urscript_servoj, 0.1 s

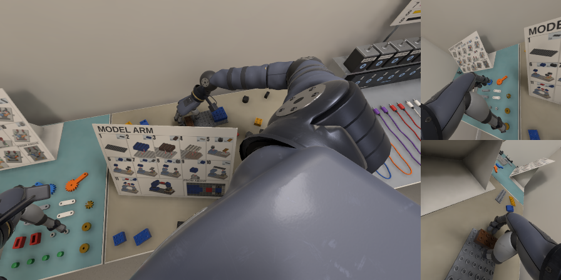R joints 31 61 -58 88 96 -42 -56, 473 -304 30, 0 0 -100, 48 88 0, 42, tips 15 18 124, 23 75 126, 6 75 125, -10 41 63, -21 39 57. L joints 17 25 -21 144 16 -115 36, 404 177 249, 0 0 -100, -100 0 0, 96, tips 15 12 123, 21 -106 124, 4 -106 125, -13 -107 122, -28 -104 102. Torso joints 835. Base. Head -46 62. Camera 95 -47 687, 33 -34 -88, -72 -69 0
servoj([0.5398, 1.0570, -1.0081, 1.5368, 1.6826, -0.7314, -0.9853]) # right
rq_move(143) # right
set_thumb([0.015, 0.018, 0.124]) # right
set_index([0.023, 0.075, 0.126]) # right
set_middle([0.006, 0.075, 0.125]) # right
set_ring([-0.010, 0.041, 0.063]) # right
set_little([-0.021, 0.039, 0.057]) # right
servoj([0.3021, 0.4436, -0.3710, 2.5113, 0.2840, -2.0001, 0.6355]) # left
rq_move(0) # left
set_thumb([0.015, 0.012, 0.123]) # left
set_index([0.021, -0.106, 0.124]) # left
set_middle([0.004, -0.106, 0.125]) # left
set_ring([-0.013, -0.107, 0.122]) # left
set_little([-0.028, -0.104, 0.102]) # left
set_torso([0.835])
set_base([0.000, 0.000, 0.0000])
set_head([-0.8106, 1.0791])

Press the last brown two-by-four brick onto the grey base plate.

servoj([0.5523, 1.1075, -0.9934, 1.6075, 1.6863, -0.7609, -0.9553]) # right
rq_move(117) # right
set_thumb([0.015, 0.010, 0.124]) # right
set_index([0.024, 0.083, 0.126]) # right
set_middle([0.006, 0.084, 0.125]) # right
set_ring([-0.010, 0.041, 0.064]) # right
set_little([-0.021, 0.039, 0.058]) # right
servoj([0.3008, 0.4442, -0.3709, 2.5124, 0.2837, -1.9997, 0.6358]) # left
set_base([0.000, 0.000, -0.0002])
